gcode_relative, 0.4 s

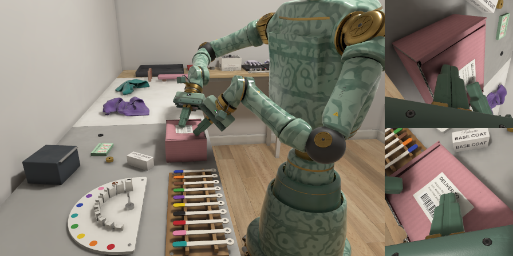R 501 -93 95, 49 55 -67, 74 -67 0, 0. L 472 -4 95, 56 -38 -73, 52 -52 68, 0. Base. Camera 752 858 468, -27 -89 -37, -95 30 -2

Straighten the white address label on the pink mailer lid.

T1 G91 G1 X-0.3 Y2.7 Z-0.1 A0.0 B0.0 C0.0 S1.8
T2 G91 G1 X-0.7 Y2.9 Z-9.5 A0.1 B-0.4 C-2.2 S4.6
